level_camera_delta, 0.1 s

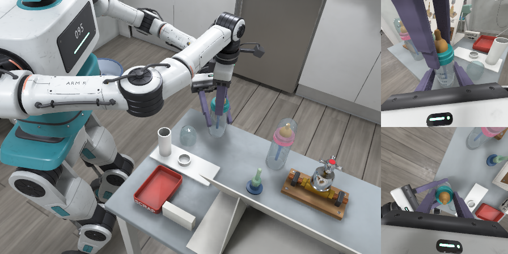R 110 646 725, 1 100 0, -22 0 -97, 56. L 110 711 716, 20 44 -87, -97 0 -23, 57. Base. Camera 773, 2 72 70, 100 -2 0

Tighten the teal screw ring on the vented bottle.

R498500500500525501495 L502500502500499500496 B500500500
